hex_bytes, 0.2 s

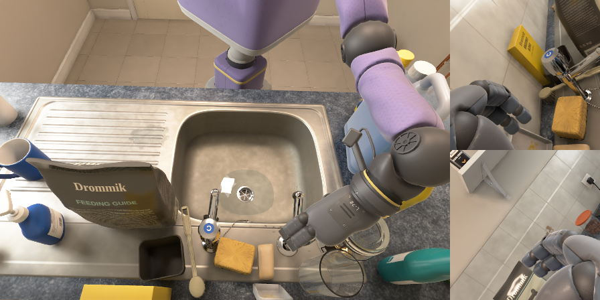R -254 235 666, 67 -5 -74, -73 8 -67, 83, tips 17 -11 104, 26 92 107, 7 92 107. L 150 423 98, -1 100 -3, 85 2 52, 68, tips 20 3 106, 26 -80 107, 7 -80 107. Camera 1521, 2 86 51, 100 -2 0

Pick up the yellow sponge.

80080080080080080000080080080080080080080080080086A75975385A86D67404D7F97E580D800800800800800800
